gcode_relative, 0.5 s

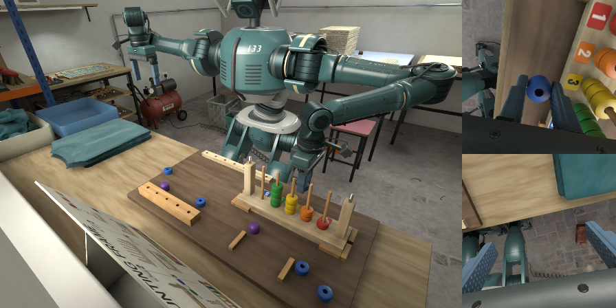R 286 -321 282, 0 0 -100, 0 -100 0, 110. L 291 347 80, 1 0 -100, 100 1 1, 28. Base. Camera 848 534 530, -66 -53 -52, -61 79 -3

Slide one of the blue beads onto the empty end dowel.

T2 G91 G1 X41.3 Y-45.7 Z85.5 A0.0 B0.0 C0.0 S23.5
